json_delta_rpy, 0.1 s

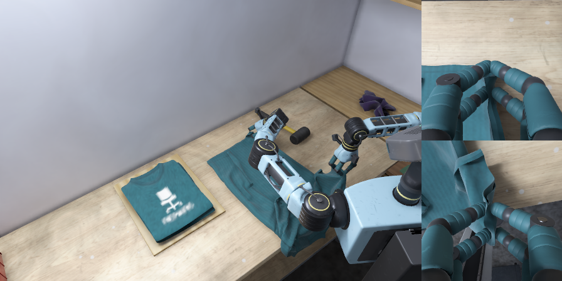R 364 16 1023, -2 4 -100, 30 -95 -4, 0, tips 19 -10 128, 19 6 127, -19 9 129, -19 -7 127. L 704 309 951, 50 37 -78, 54 -84 -6, 0, tips 19 4 131, 19 -6 132, -19 -8 130, -19 7 129. Base. Camera -438 549 2049, 71 -1 -71, -7 -100 -5

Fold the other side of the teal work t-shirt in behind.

{"right": {"position": {"x": -5.4, "y": 8.4, "z": 5.6}, "rotation": {"roll": 1.0, "pitch": 0.2, "yaw": 2.2}}, "left": {"position": {"x": -1.4, "y": 2.4, "z": 1.5}}}
